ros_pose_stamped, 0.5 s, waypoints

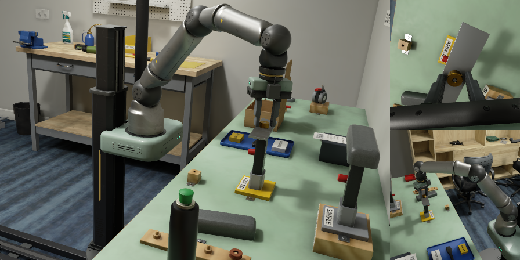R 555 -311 209, 0 0 -100, 89 45 0, 36. Base. Camera 705 -1361 520, -30 90 -32, 94 34 7
pose: {position: {x: 0.5554, y: -0.3114, z: 0.2091}, orientation: {x: -0.524, y: -0.852, z: 0.000, w: 0.000}}
gripper: {position: 0.0356}
base: {forward: 0.0000, left: 0.0000, turn_left: 0.000}

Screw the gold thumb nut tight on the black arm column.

pose: {position: {x: 0.5555, y: -0.3115, z: 0.2094}, orientation: {x: 0.017, y: -1.000, z: 0.000, w: 0.000}}
